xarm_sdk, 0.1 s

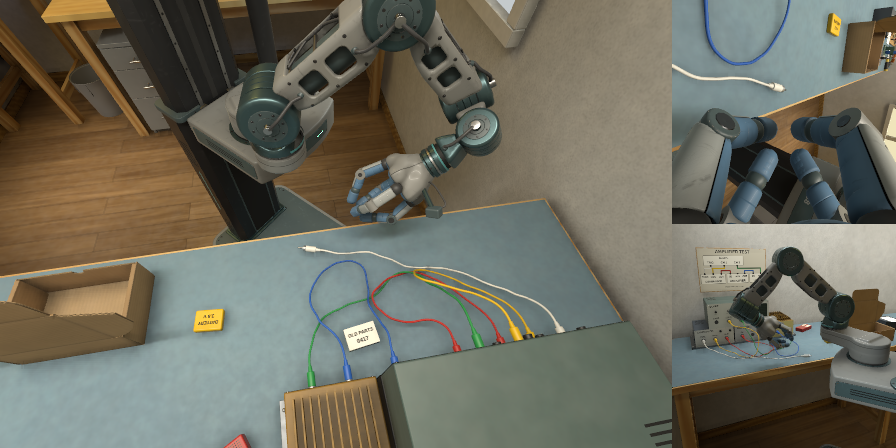R 410 -51 118, -50 -61 -62, -82 12 55, 25, tips 0 -22 158, 22 0 157, 0 22 157, -22 0 157. Base. Camera 606 -381 664, -33 41 -85, 79 61 -1
arm.set_servo_cartesian([410.0, -50.7, 117.6, 138.0, -34.1, -71.7])
arm.set_gripper_position(134)
arm.move_thumb(0.0, -22.1, 157.6)
arm.move_index(22.3, 0.0, 157.3)
arm.move_middle(0.0, 22.2, 157.4)
arm.move_ring(-22.2, 0.0, 157.1)
base.move(0.0, 0.0, 0.0)

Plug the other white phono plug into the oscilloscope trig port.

arm.set_servo_cartesian([391.9, -69.4, 109.3, 138.8, -33.2, -81.7])
arm.set_gripper_position(135)
arm.move_thumb(0.0, -22.3, 157.7)
arm.move_index(22.4, 0.0, 157.1)
arm.move_middle(0.0, 22.2, 157.2)
arm.move_ring(-23.0, 0.0, 157.3)
